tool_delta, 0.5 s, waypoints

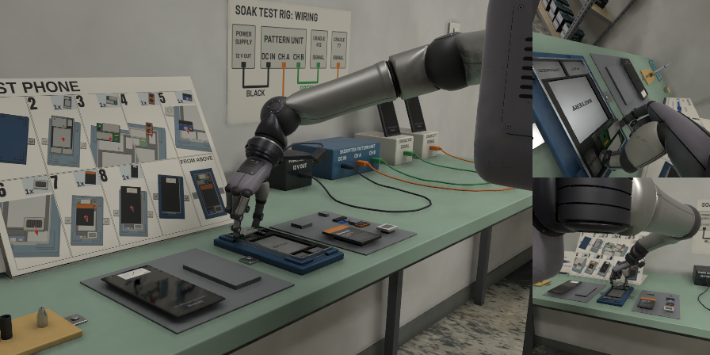R -26 280 923, -8 100 4, -52 -1 -85, 27, tips 13 13 104, 12 67 106, 5 38 54, -9 36 48. Base. Camera 310, 0 21 98, 100 -2 0

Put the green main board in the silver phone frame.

R500500500500500500507t500496500i500504500m500500501r500500500 B500500500
